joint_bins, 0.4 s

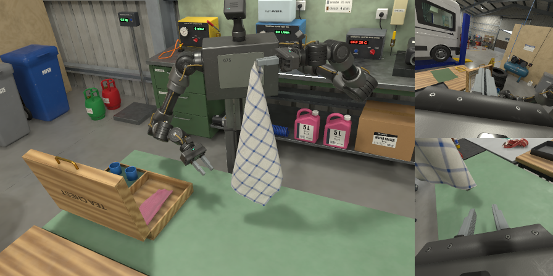R joints 4 30 -5 124 -58 -31 53, 487 -184 204, 63 60 -49, 69 -73 0, 36. L joints 77 35 -34 112 -47 7 97, 528 50 689, 23 -97 2, -97 -23 0, 2. Torso joints 884. Base. Camera 1679 -69 1102, -85 -7 -52, -2 100 -9

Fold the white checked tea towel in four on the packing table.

128 128 128 128 128 128 128 84 128 128 128 128 128 128 128 1 128 128 128 128
